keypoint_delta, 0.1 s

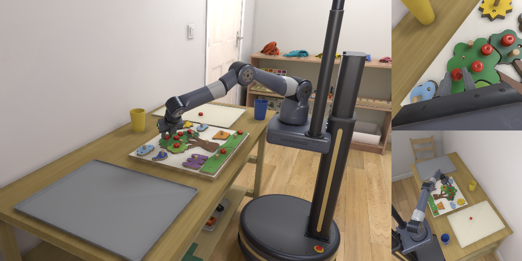R -132 566 1270, -23 82 52, 91 0 42, 28. Base. Camera 1449, 0 39 92, 100 -1 0

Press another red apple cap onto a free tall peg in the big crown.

R500504500524500512474500489 B500500500
